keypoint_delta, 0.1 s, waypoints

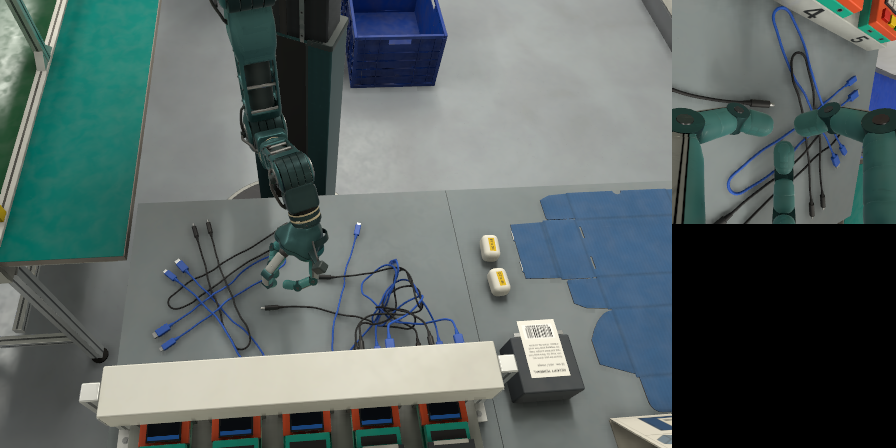R -78 995 468, -42 78 -46, -90 -33 28, 21, tips 0 -19 136, 16 9 136, -16 9 136. Base. Camera 1086, 4 85 52, 100 -4 0

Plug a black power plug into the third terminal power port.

R500494480506517526503524548t500500501i500500500m500500500 B500500500
